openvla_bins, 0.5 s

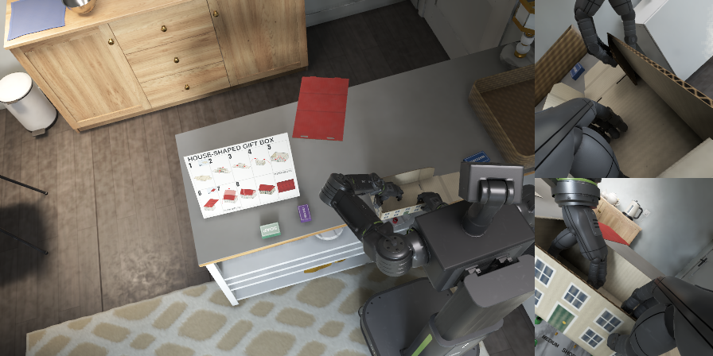R 610 106 1857, -5 28 96, -23 -94 27, 14, tips 13 29 104, 18 57 104, 3 53 106, -10 53 101, -23 55 91. L 503 93 1930, 11 49 86, -97 26 -2, 60, tips 12 -3 104, 18 -76 106, 3 -76 105, -11 -75 102, -23 -78 91. Base. Camera 2518, -12 -50 -86

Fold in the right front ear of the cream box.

133 114 108 136 121 126 177 128 111 129 128 148 128 129 139 128 128 140 128 128 140 128 128 128 128 128 128 128 209 128 128 128 129 128 127 128 128 128 128 128 128 128 128 128 128 128 128
